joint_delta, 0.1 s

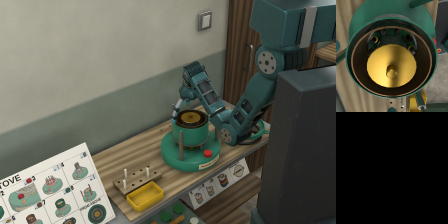R joints -21 17 113 -20 -94 -156, 483 118 221, 0 0 -100, -98 18 0, 148, tips 0 -89 150, 77 44 150, -76 44 150. Torso joints 813. Base. Camera -667 501 1008, 82 -20 -54, -26 -97 -3

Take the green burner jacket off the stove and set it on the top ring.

R502489481502528509500t500493495i507504495m493504495 B500500500
